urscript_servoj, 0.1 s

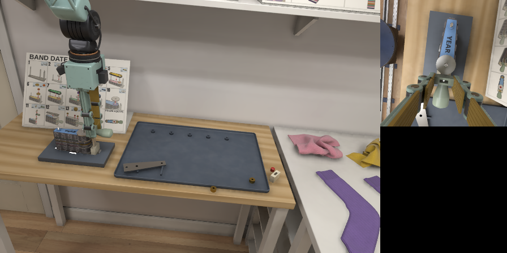R joints 4 28 114 0 38 86, 698 -53 123, 0 0 -100, 100 0 0, 41. Torso joints 23. Base. Camera -104 -395 644, 86 1 -52, 6 -100 8
servoj([0.0778, 0.4867, 1.9912, -0.0031, 0.6606, 1.4999])
rq_move(196)
set_torso([0.023])
set_base([0.000, 0.000, 0.0000])

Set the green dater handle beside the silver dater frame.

servoj([0.0776, 0.5073, 2.0035, -0.0039, 0.6277, 1.5009])
rq_move(210)
